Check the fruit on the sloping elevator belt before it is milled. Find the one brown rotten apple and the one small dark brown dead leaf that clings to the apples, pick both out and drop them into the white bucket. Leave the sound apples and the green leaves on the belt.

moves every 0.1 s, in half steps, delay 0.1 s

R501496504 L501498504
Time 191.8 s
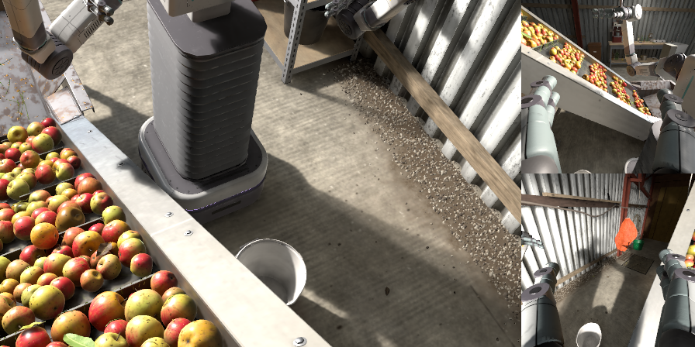C555 R448719509590507456457491410126t500425646i512574647m488574647e385807549 L556749563409513460461504592126t500575645i512426647m488426647e605823630

R499512496t500506500i500494500m500494500
R494534485500502502500t500512500i500489500m500489500
R489558472503504505500t500511500i500489500m500489500
R485576462507508511500t500509499i500490499m500490499
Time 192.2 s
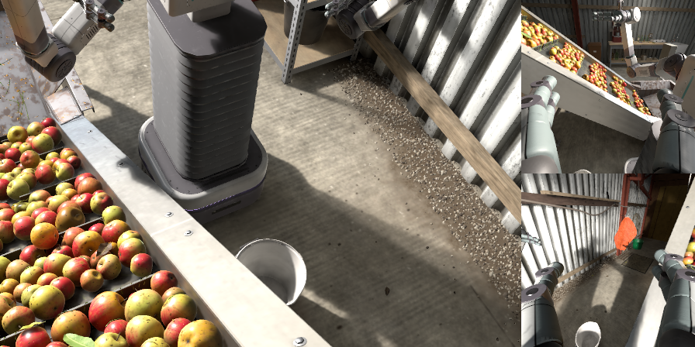C555 R447725506589508456456491411114t500434646i512565647m488565647e386810550 L557749563409513460461503592126t500575645i512426647m488426647e605823630

R482586457510514516500t500507500i500489500m500489500
R479588456513518521500t500506500i500496500m500496500
R477588456517522527500t500506500i500495500m500495500
R475586457519524528500t500499500i500499500m500499500
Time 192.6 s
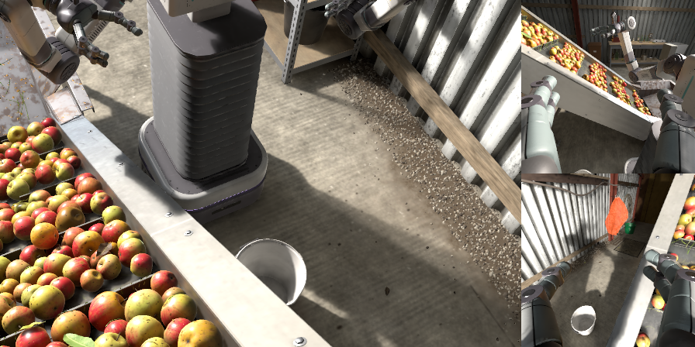C555 R443744496582523448448492415096t500442646i512556647m488556647e386818556 L556749563409513460461503592126t500575645i512426647m488426647e605823630

R473584457519524526500t500503501i500492500m500492500
R471586458517522527500t500499500i500498500m500498500e483504523
R471584458517522527500t500503500i500499500m500499500e484500518
R469584456519524526500t500511500i500493500m500493500e480494519
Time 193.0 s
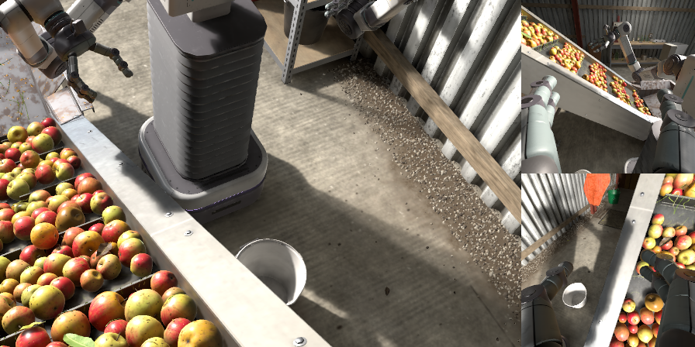C555 R436764486565546440436491424090t500444646i512551647m488551647e382820562 L556749563409513460461504592126t500575645i512426647m488426647e605823630

R467582456517524527500t500502500i500501500m500501500e478488518
R465582457517522527500t500504500i500497500m500497500e479486513
R463582457519522526500t500497499i500504500m500504500e480482509
R461580458519522526500t500498499e481478505
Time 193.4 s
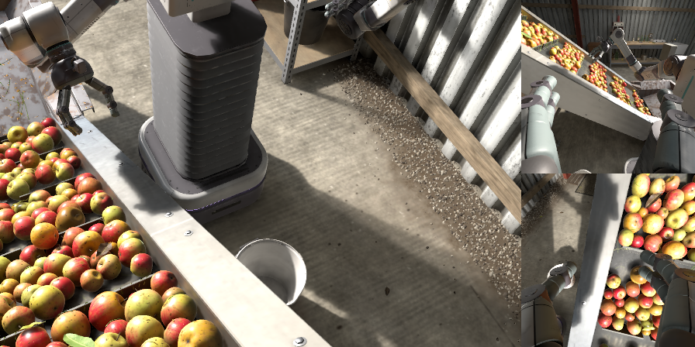C555 R428784475544565438426487434082t500449646i512549647m488549647e377818566 L556749563409513460461503592126t500575645i512426647m488426647e605824630

R459584456517522527500
R457584457516522525500
R455578459513518521500
R458572461508514517500
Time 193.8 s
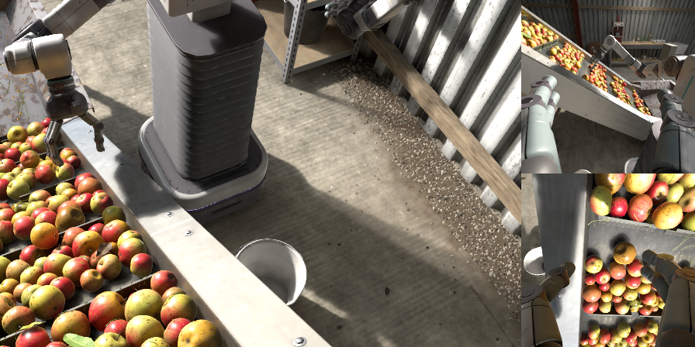C555 R418803465520579442419480445087t500447645i512552647m488552647e373813567 L556749563409513460461503592126t500575645i512426647m488426647e605823630

R464560470504508509500e502504500
R470546476503504505500e506510501
R483526488e504508501
R493506498
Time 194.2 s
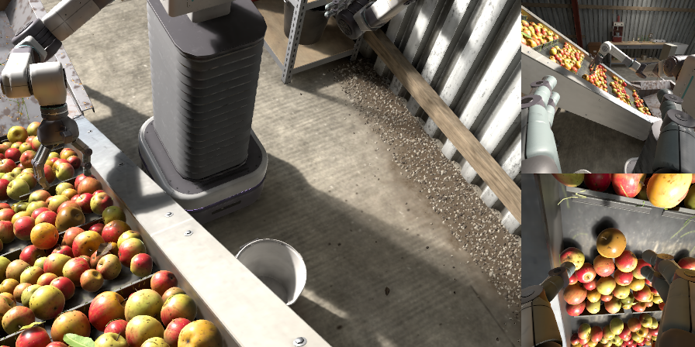C555 R410816458512582444418477448087t500447645i512552647m488552647e373813567 L556749563409513460461503592126t500575645i512426647m488426647e605824630

hold
hold
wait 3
R501492506
hold
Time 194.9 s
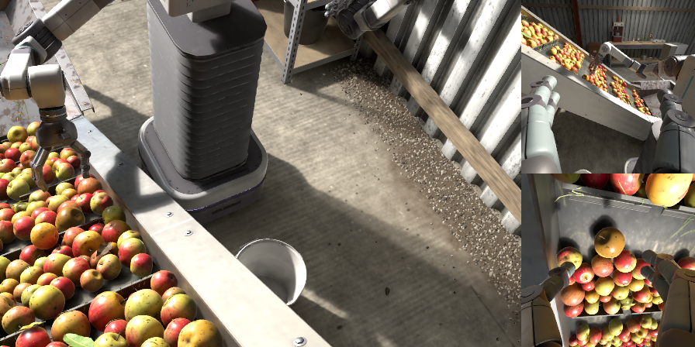C555 R410817458512582444418477448087t500447645i512552647m488552647e373814567 L556749563409513460461503592126t500575645i512426647m488426647e605823630

hold
hold
R504514489
R506534474
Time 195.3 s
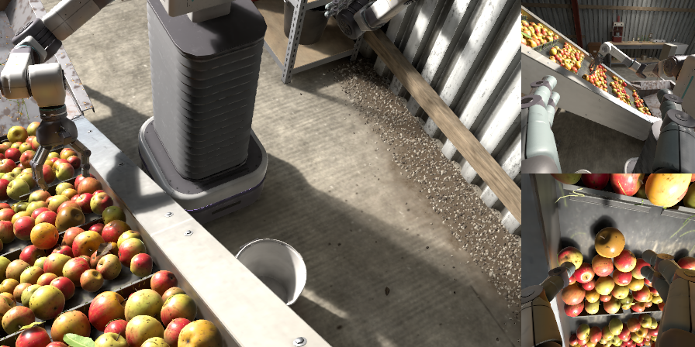C555 R410816458512582444418477448087t500447645i512552647m488552647e373814567 L556749563409513460461504592126t500575645i512426647m488426647e605823630

R510548463
R511556458
R509554461e522512482
R509548467e523516484
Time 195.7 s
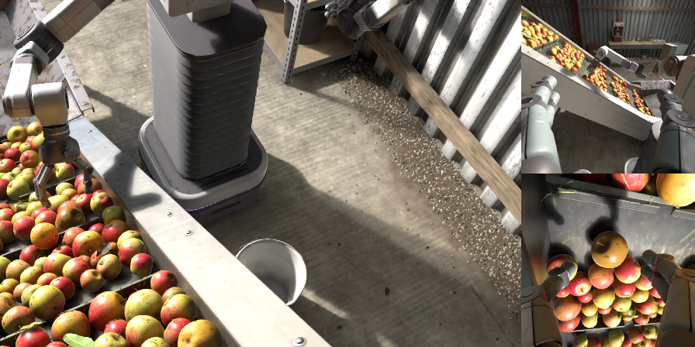C555 R412826450512582445418477448087t500447645i512552647m488552647e375814565 L556749563409513460461503592126t500575645i512426647m488426647e605823630

R508536475
R506530482
R505522485
R503518487
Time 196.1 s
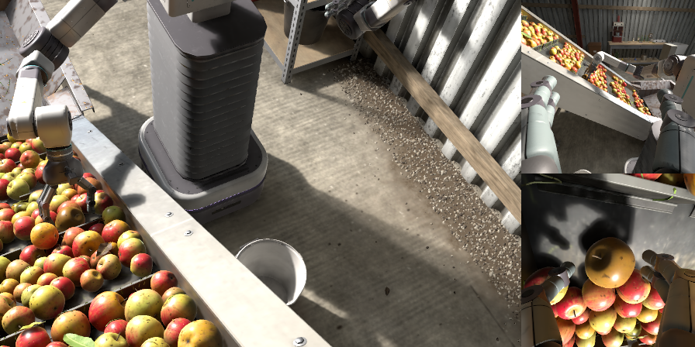C555 R413835444512582445418477448087t500447645i512552647m488552647e379816562 L556749563409513460461503592126t500575645i512426647m488426647e605824630

R502510493
hold
hold
hold
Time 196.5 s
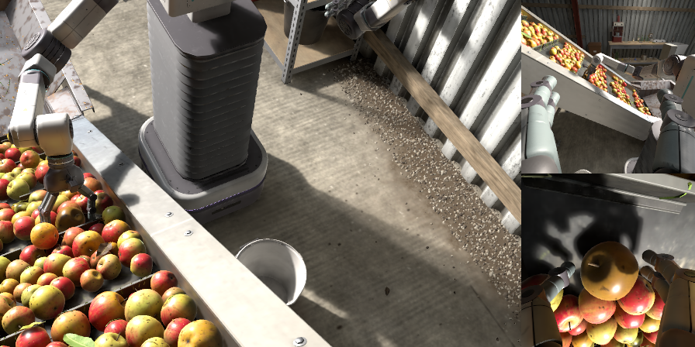C555 R413839441512582444418477448087t500447645i512552647m488552647e380817561 L556749563409513460461503592126t500575645i512426647m488426647e605823630

Rt500507500i500496500m500496500
hold
Ri500496500m500496500
Rt500502500i500496500m500496500
Ri500496500m500496500
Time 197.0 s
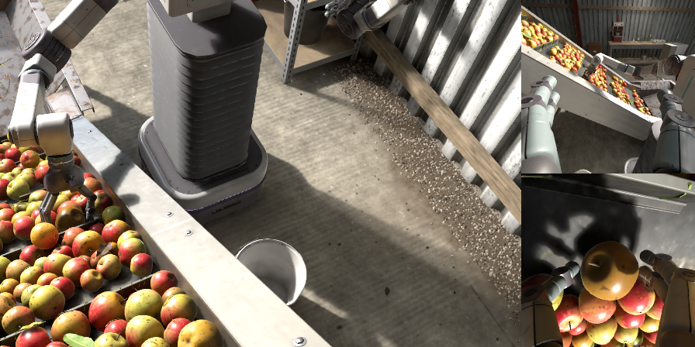C555 R413839441512582444418477448077t500453645i512548647m488548647e380817561 L556749563409513460461503592126t500575645i512426647m488426647e605824630

Ri500496500m500496500
Rt500502500i500495500m500495500
Rt500503500i500495500m500495500
Rt500503500i500495500m500495500
Rt500505500i500495500m500495500
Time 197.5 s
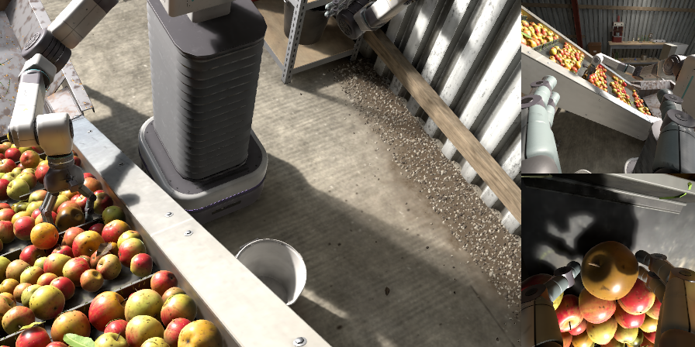C555 R413839441512582444418477448069t500455645i512542647m488542647e380817561 L556749563409513460461503592126t500575645i512426647m488426647e605824630

Rt500505500i500495500m500500499
Rt500505500i500495500m500501500
Rt500505500i500500499
Rt500503500i500498500m500497500
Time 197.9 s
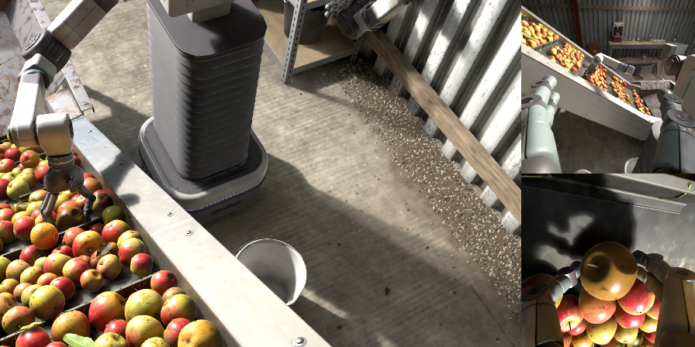C555 R413839441512582444418477448063t500460645i512538647m488541647e380817561 L556749563409513460461503592126t500575645i512426647m488426647e605824630

Rt500505499i500495499m500494499
Rt500508499i500491499m500491499
R500490508
R499480515t500509499i500491499
R497466523
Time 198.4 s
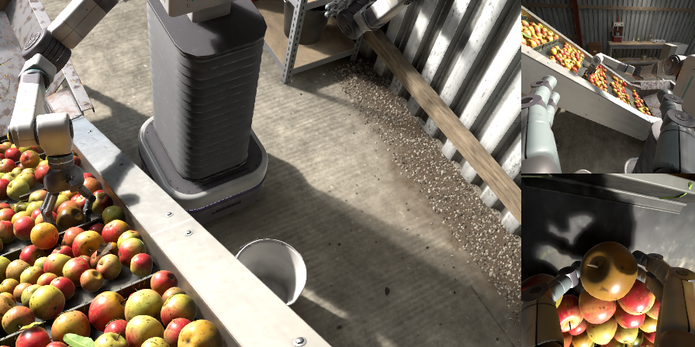C555 R413839442512582444418477448060t500461645i512537646m488539646e380817561 L556749563409513460461503592126t500575645i512426647m488426647e605824630

R493456530e488494509
R491442539t500510499e485492514
R489430548e481488517
R487426548e481486515
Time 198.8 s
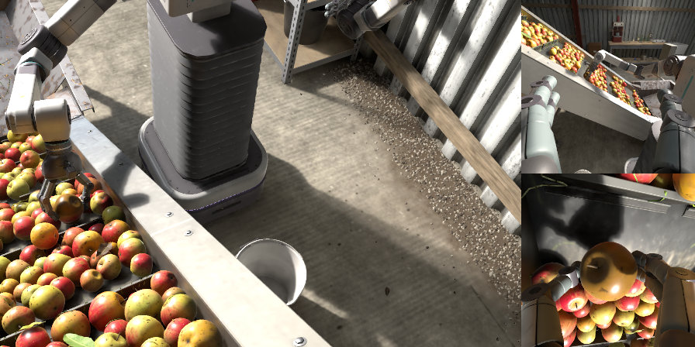C555 R412831447512582444418477448060t500461645i512537646m488539646e377815564 L556749563409513461461503592126t500575645i512426647m488426647e605824630

R488436544
R493454530
R497476515
hold
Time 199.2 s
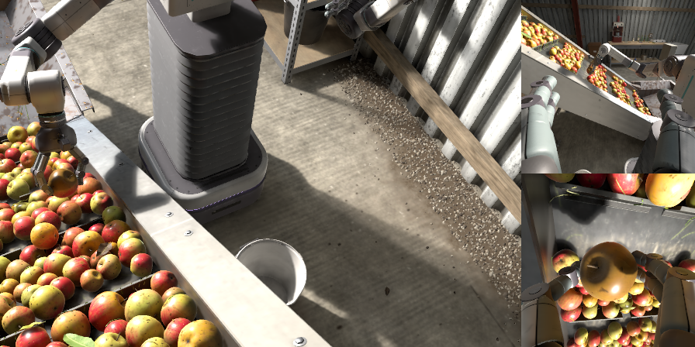C555 R409818456512582444418477448060t500461645i512537646m488539646e373813567 L556749563409513460461504592126t500575645i512426647m488426647e605823630

hold
hold
R518488522
R539480544
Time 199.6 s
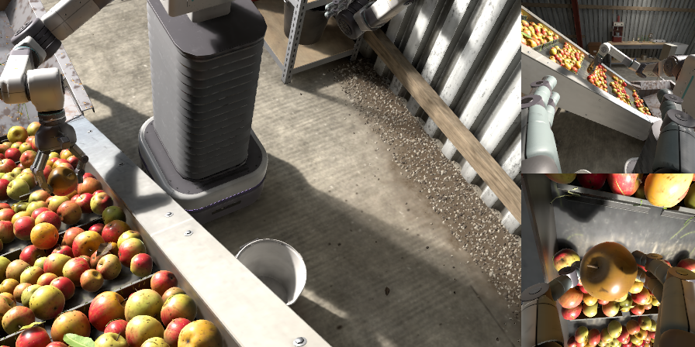C555 R409818456512582444418477448060t500461645i512537646m488539646e373813567 L556749562409513460461503592126t500575645i512426647m488426647e605823630

R558476560500498500500
R570476568e503512505
R578482570501498498500e507514502
R582490569e506510501
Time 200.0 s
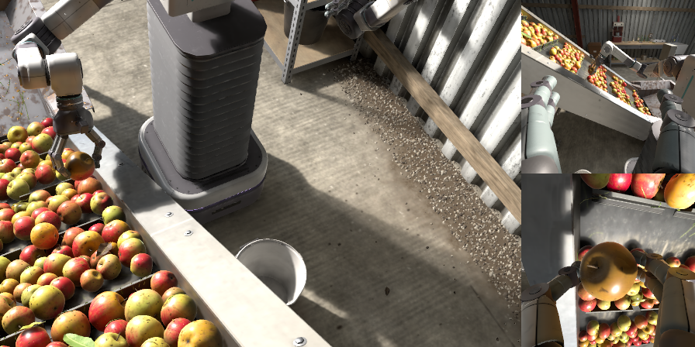C555 R421814467513582444418477447060t500461645i512537646m488539646e373815569 L556749563409513460461504592126t500575645i512426647m488426647e605823630

R584498566501498498500e508508498
R586508566503496495500e509510496
R587516563503496495500e511512493
R586526558503496495500e514512490
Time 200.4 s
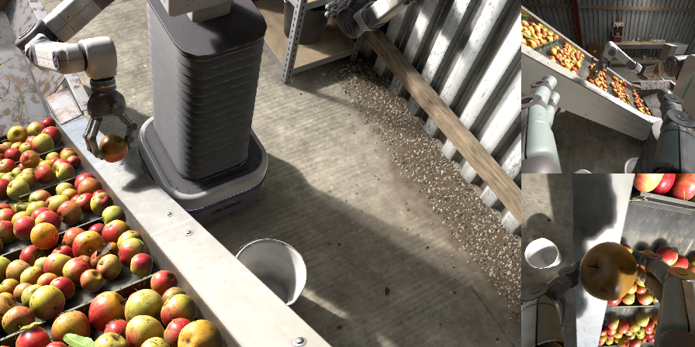C555 R439814481515582445418479446060t500461645i512537646m488539646e374817569 L556749563409513460461503592126t500575645i512426647m488426647e605823630

R586534551503496495500e518514490
R587540547503496495500e524518488
R584546542503496495500e526522490
R583552538502496493500e531528491
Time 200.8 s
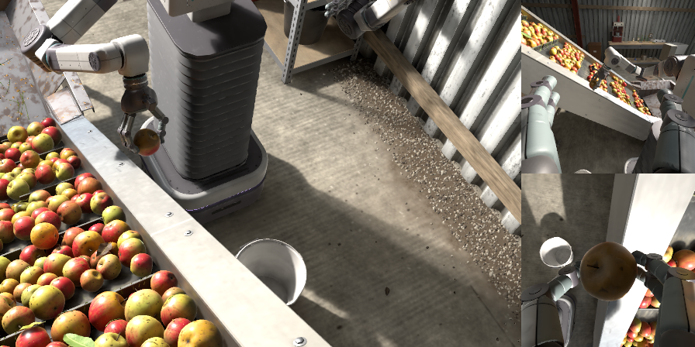C555 R458822492519583448419483444060t500461645i512537646m488539646e378820567 L556749563409513460461503592126t500575645i512426647m488426647e605823630

R581558536502496493500e535534494
R580562532503496495500e538536495
R579564528503496495500e543538498
R573566524503496495500e542538504
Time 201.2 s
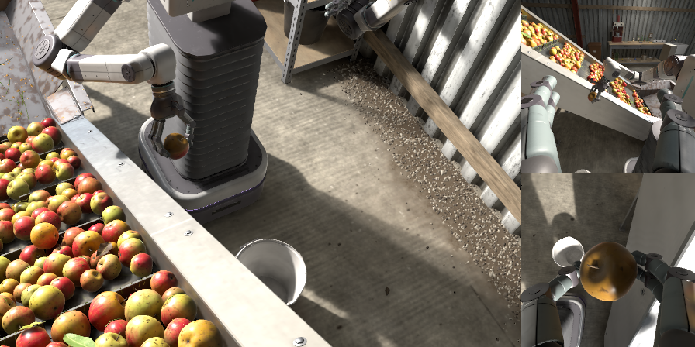C555 R476835500524583450420487441060t500461645i512537646m488539646e385827566 L557749563409513460461503592126t500575645i512426647m488426647e605823630

R573572522503496495500e543540508
R573574520501496496500e544540510
R570574518501496496500e544538512
R567576515502496493500e543536515
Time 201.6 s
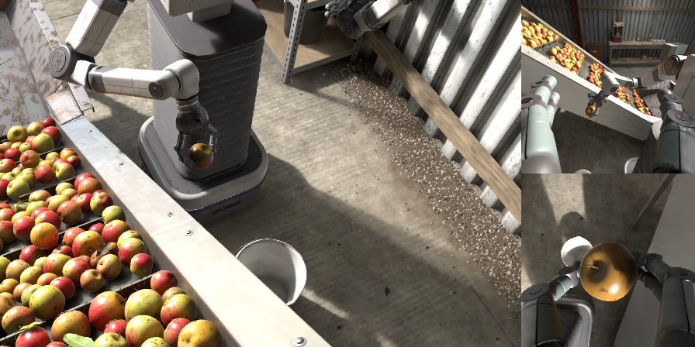C555 R490849504527584452421491439060t500461645i512537646m488539646e395835568 L557749563409513460461504592126t500575645i512426647m488426647e605823630

R565578513502496493500e543532515
R565582513503496495500e547532516
R564580509503496495500e549528515
R562580508503496495500e546526514
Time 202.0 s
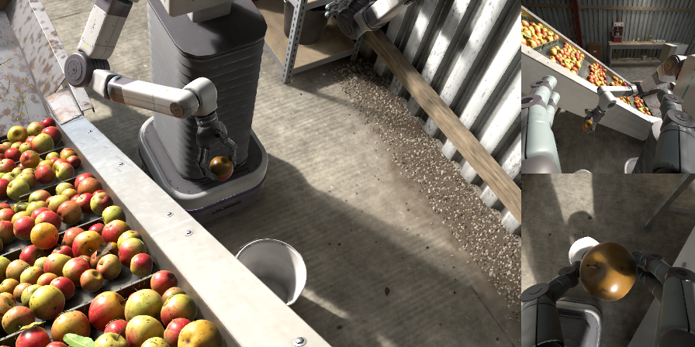C555 R507869507532583455423495437060t500461645i512537646m488539646e404843571 L557749563409513460461503592126t500575645i512426647m488426647e605823630

R561582506503496495500e546524512
R561586506503496495500e550522511
R558584503501496494500e550518511
R558584503501496494500e551516508
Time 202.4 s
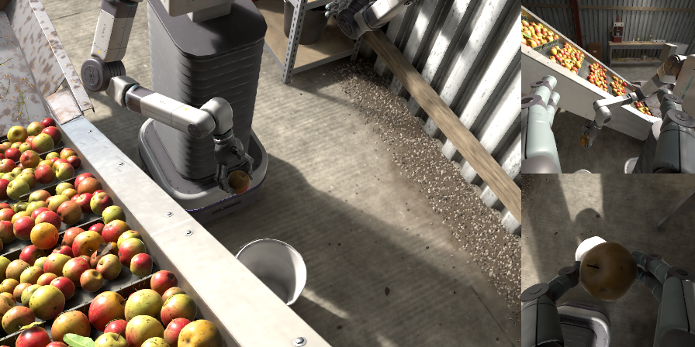C555 R521888508536583458425499434060t500461645i512537646m488539646e415848574 L557749563409513460461503592126t500575645i512426647m488426647e605823630

R556586501503498495500e557514505
R555586499503498495500e560510502
R555588497501496496500e563504495
R555588497501496496500e563500489
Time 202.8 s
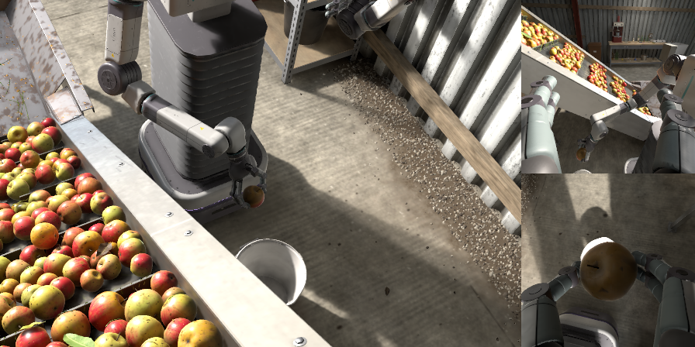C555 R533908508540583460426503433060t500461645i512537646m488539646e426851575 L557749563409513460461504592126t500575645i512426647m488426647e605823630

R553588498501498496500e570496483
R550586496
R548582495501500498500
R546576495
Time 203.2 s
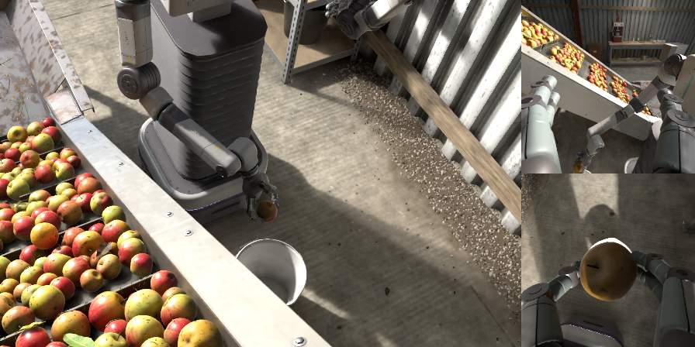C555 R546928507542582462428505431060t500461645i512537646m488539646e442850573 L557749563409513460461503592126t500575645i512426647m488426647e605823630

R538564497e583468470
R526544498500500498500e568464467
R509520496e540476480
hold
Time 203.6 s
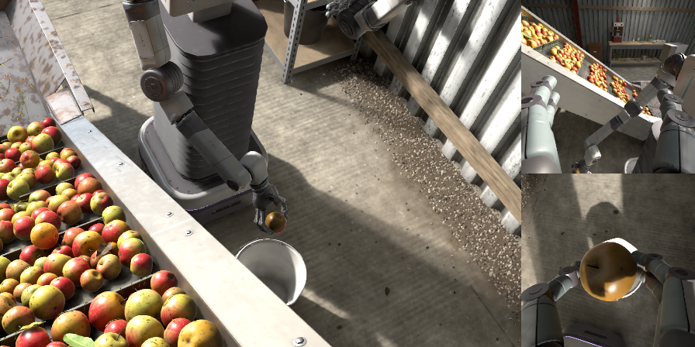C555 R554943506543582462428506431060t500461645i512537646m488539646e458844568 L557749563409513460461503592126t500575645i512426647m488426647e605823630

R496496501
R496496501
hold
Rt500507499i500494500m500495500
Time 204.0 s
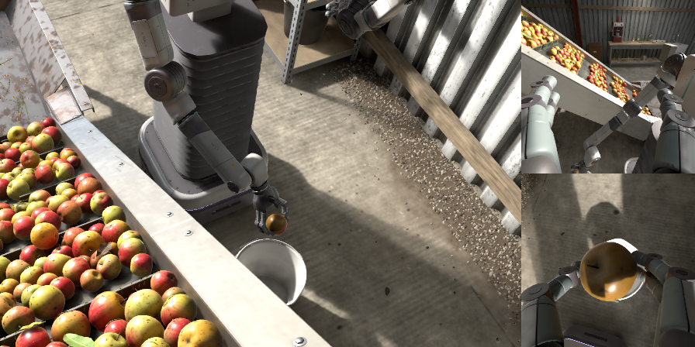C555 R555944506543582462428506431060t500461645i512537646m488539646e460843567 L557749563409513460461504592126t500575645i512426647m488426647e605823630

Rt500502500i500498500m500498500
Rt500499500i500501500m500501500
Rt500499500i500501500m500501500
Rt500498500i500502500m500502500
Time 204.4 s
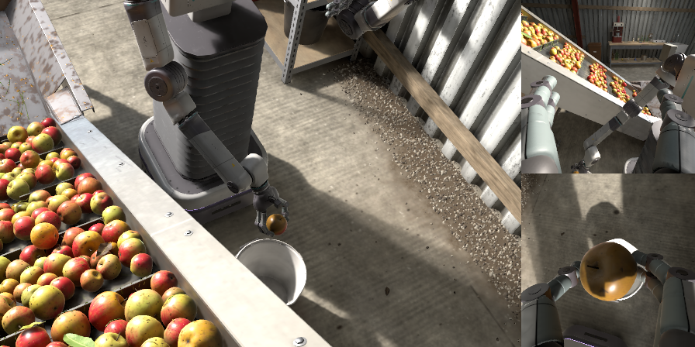C555 R555944506543582462428506431062t500459646i512538647m488540647e460843567 L557749563409513460461503592126t500575645i512426647m488426647e605823630

Rt500498500i500503500m500502500
Rt500494500i500508500m500506500
Rt500491500i500510500m500508500
Rt500493500
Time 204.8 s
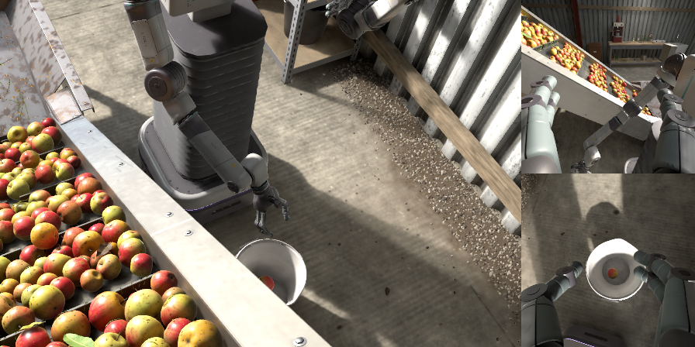C555 R555943506543582462428506431070t500456646i512543647m488544647e460843567 L557749563409513460461504592126t500575645i512426647m488426647e605823630

hold
hold
hold
hold
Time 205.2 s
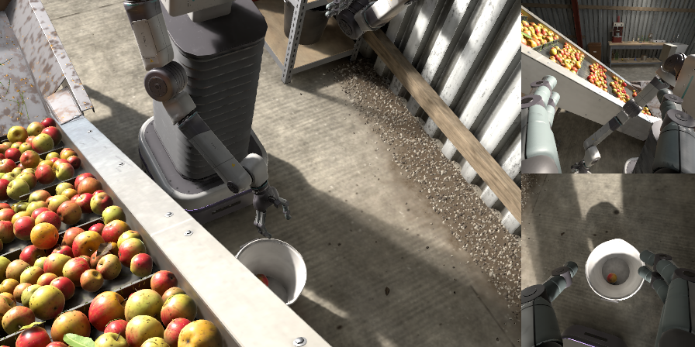C555 R555944506543582462428506431081t500450646i512549647m488549647e460843567 L557749563409513460461503592126t500575645i512426647m488426647e605823630

hold
hold
hold
R496498501
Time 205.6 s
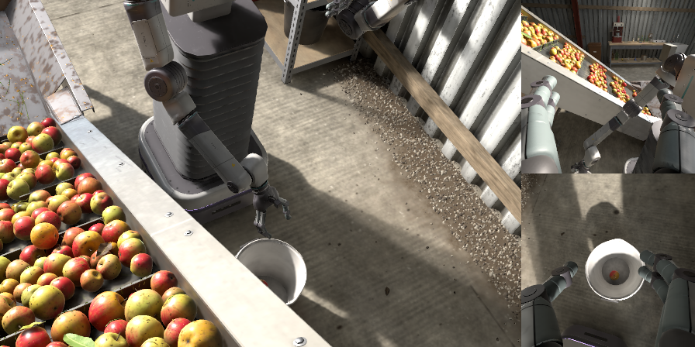C555 R555944506543582462428506431081t500450646i512549647m488549647e460843567 L557749563409513460461504592126t500575645i512426647m488426647e605823630

hold
R496496501
hold
hold
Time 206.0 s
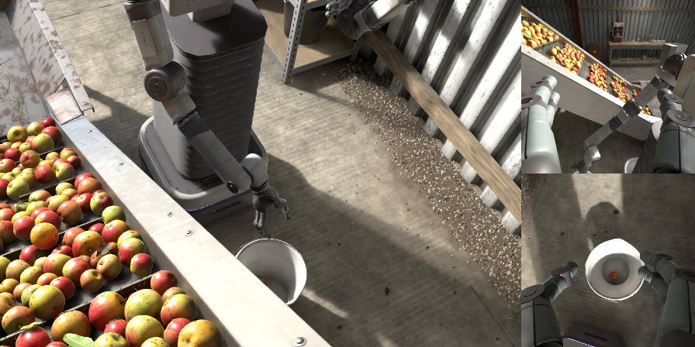C555 R555944506543582462428506431081t500450646i512549647m488549647e460843567 L557749563409513460461504592126t500575645i512426647m488426647e605823630

hold
R489472496t500504500i500497500m500497500e472502488
R475446492t500510500i500492500m500492500e440506481
R465426490500502500500t500513500i500488500m500488500
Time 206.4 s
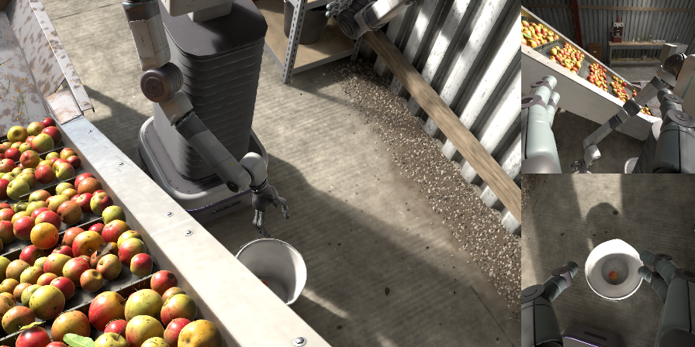C555 R553940505543582462428506431078t500452646i512548647m488547647e457844566 L557749563409513460461503592126t500575645i512426647m488426647e605823630

R460414489500504500500t500509500i500488500m500488500
R456404486498506500500t500508500i500488500m500488500
R455398482498508500500t500510500i500488500m500488500
R455398482498512499500t500512500i500488500m500489500
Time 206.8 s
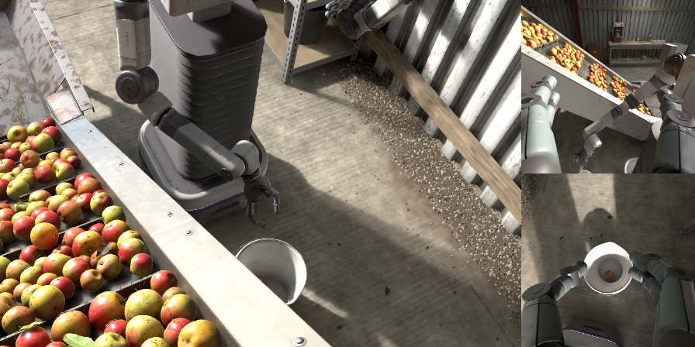C555 R544922502541582460425505434052t500464646i512534647m488534647e439845563 L557749563409513460461504592126t500575645i512426647m488426647e605823630

R457400482496514499500t500504499i500497499m500498499e450496496
R455402482496516501500t500502500i500498500m500499500
R454398480496518501500t500502500i500499500m500499500
R457402482496518501500t500506499i500496500m500496500
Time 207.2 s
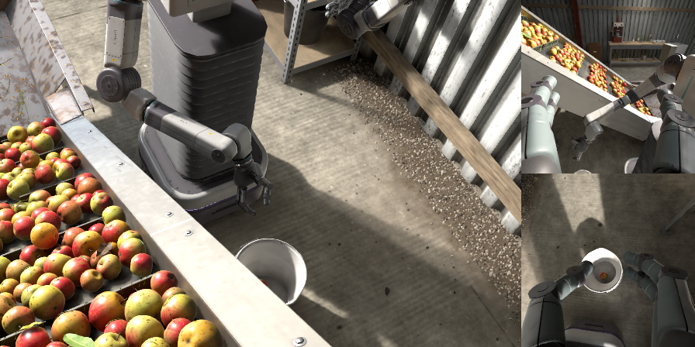C555 R534900498537580453419504442038t500472645i512527646m488528646e426844562 L557749563409513460461503592126t500575645i512426647m488426647e605824630

R454400480494518499500t500502500i500498500m500498500
R454402480494518499500t500502500e470476476
R452400479496520501500t500504499i500497499m500497499e469466466
R454400478496520501500t500501500i500499500m500499500e475462465
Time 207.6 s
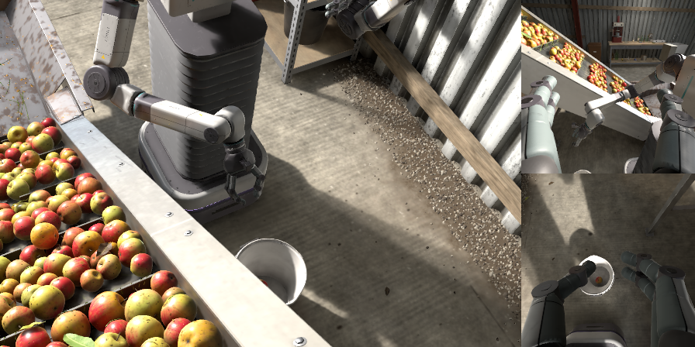C555 R524879493530578446411502454032t500475645i512524646m488525646e418840558 L557749563409513460461503592126t500575645i512426647m488426647e605823630

R453402476496518501500t500499500e474454459
R451402477496518501500e475456463
R451404477496518501500
R453404476496518499500e484458469
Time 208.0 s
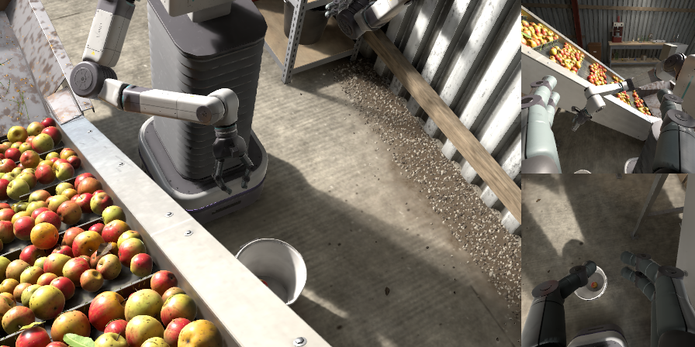C555 R514859488522577440406501466031t500476645i512524646m488524646e412830550 L557749563409513460461503592126t500575645i512426647m488426647e605823630

R453404474494518501500e481448463
R453406474494518501500
R450406473496518501500
R450406471496520499500e487448470
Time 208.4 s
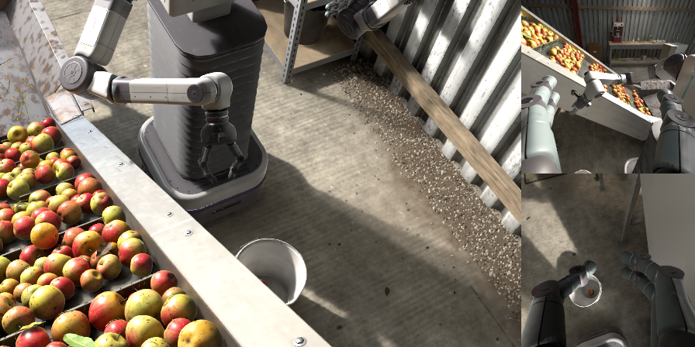C555 R504839482514574434402500479031t500475645i512524646m488524646e408821544 L557749563409513460461504592126t500575645i512426647m488426647e605823630

R449406469496520499500e481430465
R447406467494518501500e482430469
R449410467496518501500e486436477
R448414465496518501500e489442480
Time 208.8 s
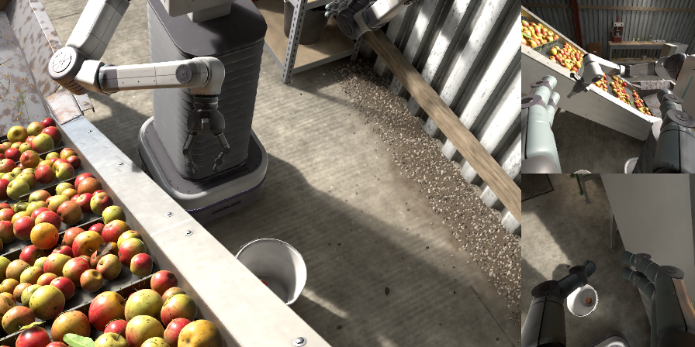C555 R492819474504572431400499493031t500475645i512524646m488524646e403808538 L557749563409513460461503592126t500575645i512426647m488426647e605823630

R445410460494518501500e488438482
R447416459496518501500e490444486
R444414456496520499500e495452489
R443422452494518499500e496450491
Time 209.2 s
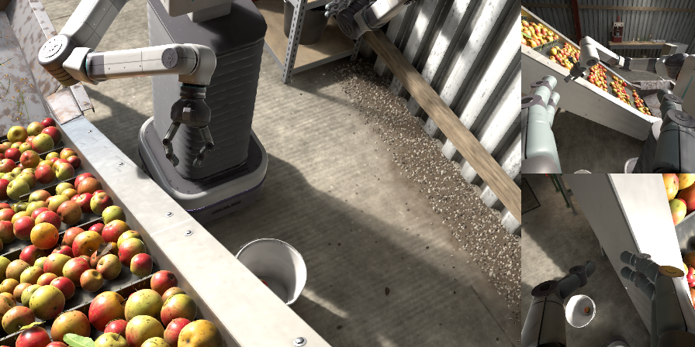C555 R482802466495570429400499506031t500475645i512524646m488524646e400795534 L557749563409513460461504592126t500575645i512426647m488426647e605823630

R442426448494518501500e498456490
R441428442496518501500
R439438434496516499500
R442452428496512499500
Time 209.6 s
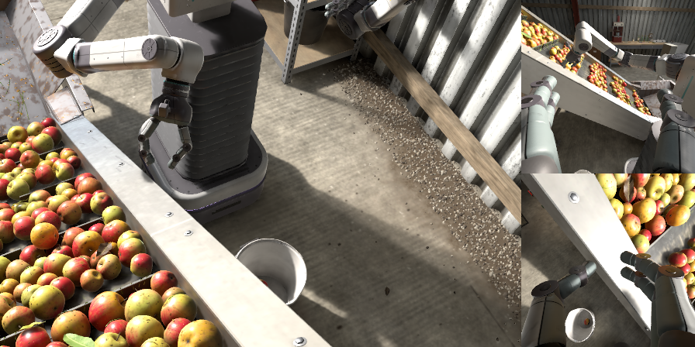C555 R467785452484568428402499521031t500475645i512524646m488524646e399785532 L557749563409513460461503592126t500575645i512426647m488426647e605824630

R440464422496510501500
R443486415496508501500
R450506413496506501500
R460526419
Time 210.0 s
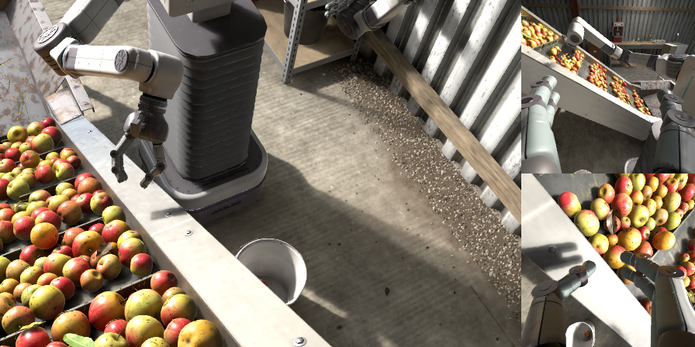C555 R454780434479566428404500528031t500475645i512524646m488524646e401782531 L557749563409513460461504592126t500575645i512426647m488426647e605824630

R471536431
R479538447
R488530466498500500500
R496516484
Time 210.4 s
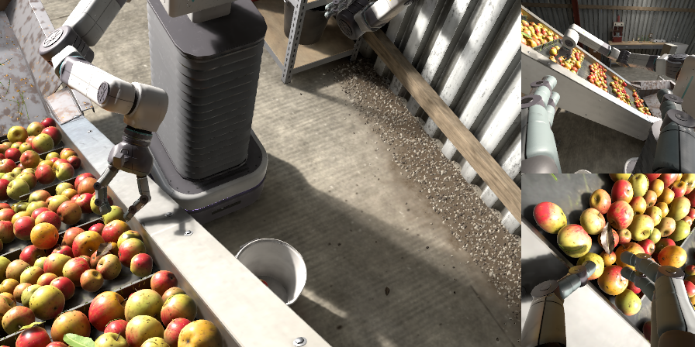C555 R448788419478566428404500529031t500475645i512524646m488524646e404783530 L556749562409513460461503592126t500575645i512426647m488426647e605824630

hold
R501496504
hold
hold
hold
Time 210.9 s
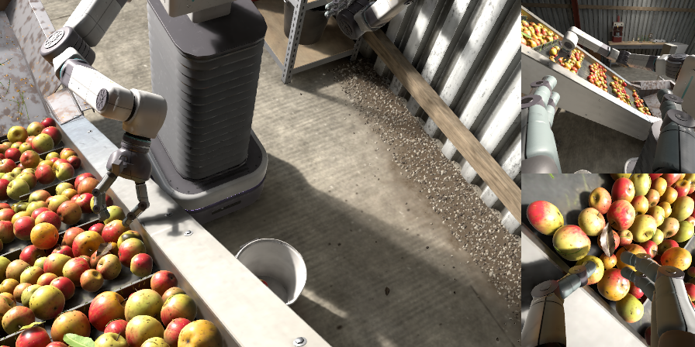C555 R448790418478565428404500529031t500475645i512524646m488524646e405783530 L556749563409513460461504592126t500575645i512426647m488426647e605824630

R503496503
R503496505
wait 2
R501496504
hold
R495498495504494499500
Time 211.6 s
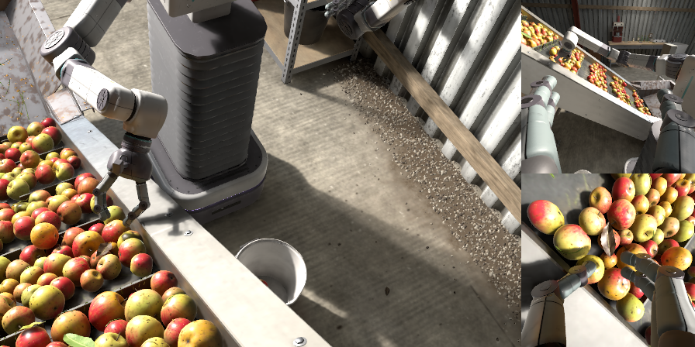C555 R448790418478565428404500529031t500475645i512524646m488524646e405783530 L556749563409513460461503592126t500575645i512426647m488426647e605824630

R484504477512484497500
R479510466514480497500
R482516467514480497500
R490516474510486498500
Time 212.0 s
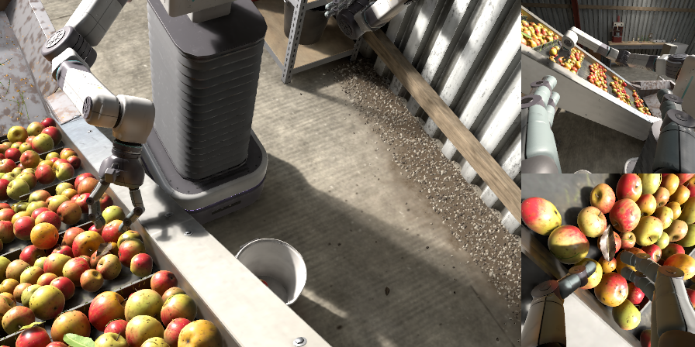C555 R446792413485571431402499520031t500475645i512524646m488524646e406782529 L557749563409513460461504592126t500575645i512426647m488426647e605824630

R493514481
R496514484
R499514486
R500510490
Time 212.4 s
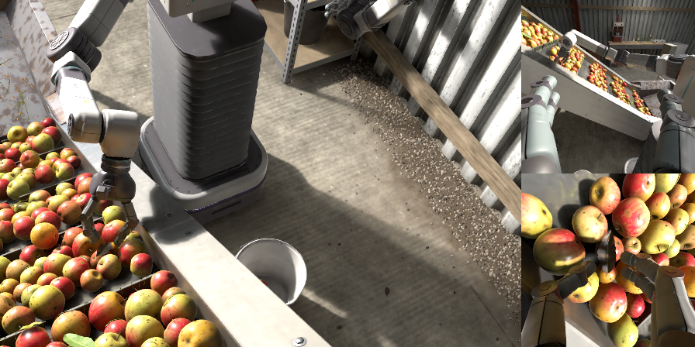C555 R444796408490574433401500514031t500475645i512524646m488524646e409782528 L557749563409513460461503592126t500575645i512426647m488426647e605824630

hold
R500498502t500499501
Rt500498501
hold
